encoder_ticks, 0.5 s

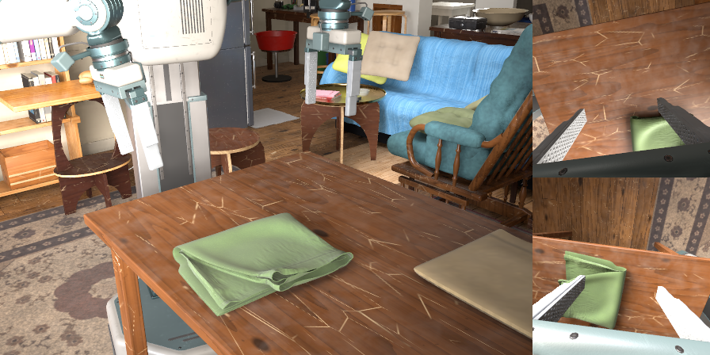R joints 82 43 -80 102 -92 87 -45, 620 -202 234, 3 15 -99, -97 -22 -6, 126. L joints 94 53 -95 123 -89 84 -7, 505 247 244, 1 -5 -100, 98 22 0, 127. Torso joints 761. Base. Camera 1606 -338 567, -87 33 -37, 37 93 -3
2981,2539,1138,3208,1003,3038,1539,126,3122,2656,964,3453,1039,3006,1964,127,761,0,0,2048

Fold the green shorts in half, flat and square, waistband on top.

done
